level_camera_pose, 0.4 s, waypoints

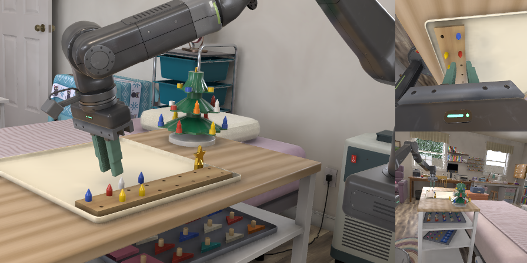R -140 287 936, 17 97 19, -75 0 67, 22. Base. Camera 1158, 1 22 97, 100 -6 0
R465572484517597519425500567022 B500500500

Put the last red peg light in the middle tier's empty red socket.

R465580483517597518426500568022
